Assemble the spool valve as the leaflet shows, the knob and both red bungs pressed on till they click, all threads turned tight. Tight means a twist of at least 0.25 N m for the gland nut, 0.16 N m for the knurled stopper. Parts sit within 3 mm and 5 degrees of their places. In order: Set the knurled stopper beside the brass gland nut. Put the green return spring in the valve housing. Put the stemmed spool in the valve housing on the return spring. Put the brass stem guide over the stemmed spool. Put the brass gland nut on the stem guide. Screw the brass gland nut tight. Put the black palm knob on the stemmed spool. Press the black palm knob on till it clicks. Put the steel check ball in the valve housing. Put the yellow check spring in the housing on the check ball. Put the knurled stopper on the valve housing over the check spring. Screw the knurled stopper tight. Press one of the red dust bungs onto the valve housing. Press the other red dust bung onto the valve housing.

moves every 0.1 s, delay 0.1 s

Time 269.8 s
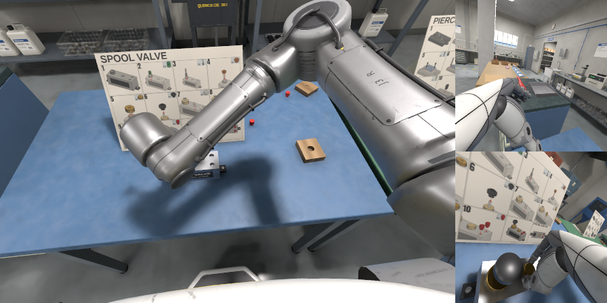C554 R476625337500600500554500584013t515529634i516568635m507548568r489547560e540546343 L364562309486566574598518503104t509510633i525388635m506387635r489387631e349556205 E494554

Rt501515496
Rt501516496i502486496
Rt501516496
R500499500t501516496
Rt501516496i502485496
Rt501517495i502485495
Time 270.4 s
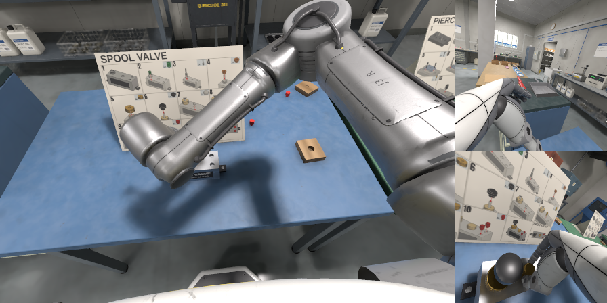C554 R476625337501600500554500584012t515529634i516568635m507548568r489547560e540546343 L364562310486566574598518503104t509510633i525388635m506387635r489387631e349556205 E494554

Rt501517496
Rt501517496
R500499499t501513497i502489497
Rt500504499i500496499
R500499499500496501500t500499500i500501500e501496500
R500499500500481501500e510490502
R500499500501466500500t500499500
R502499499501458500500t500499500i500501500
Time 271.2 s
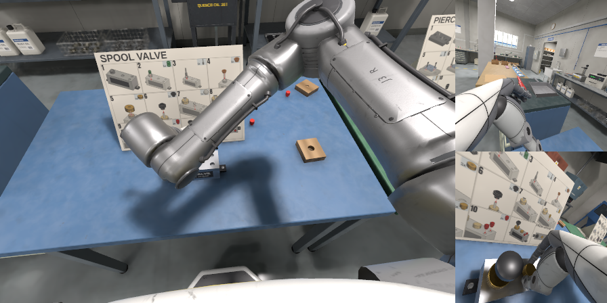C554 R475625337500600500537500593015t515528634i516570635m507548568r489547560e544542343 L364562310486566574598517503104t509510633i525388635m506387635r489387631e349556205 E494554

R502499498500456501500t500498500i500502500e534486503
R502499498500456501500
R502499498500456501500t500499499e540490500
R501499498499456501500
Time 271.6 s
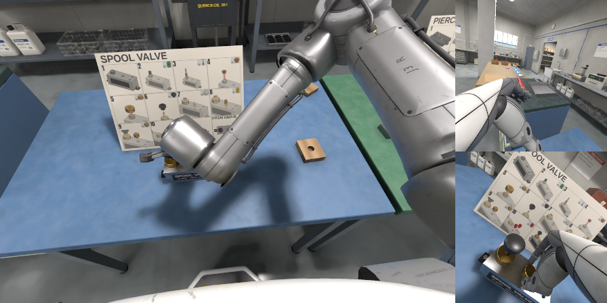C554 R475625337501600501472500596018t514526634i516571635m507548568r489547560e559537344 L364562310486566574598518503104t509510633i525388635m506387635r489387631e349556205 E494554

R501499498499455501500i500501500m500500501e538489496
R502499498499455501500t500501500i500502500m500499505r500498504
R502499498500459501500t500502501m500499506r500498505
R502499499500475501500m500501505r500499506e512491497
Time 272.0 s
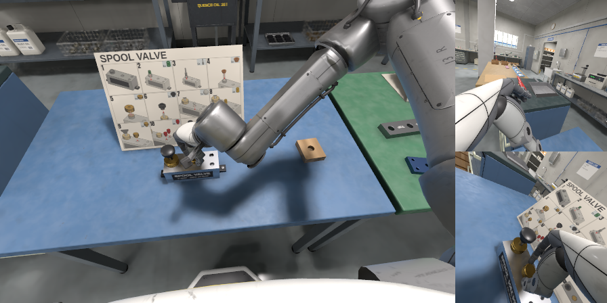C554 R475625336501600500423501564018t514525633i516572635m507548569r489546561e569532343 L364562309486566574598518503104t509510633i525388635m506387635r489387631e349556205 E494554

R502499500499491501500m500500504r500499506
Rt500501500m500501503
R501499499
Rt501503500i500498500m500499505r500499502
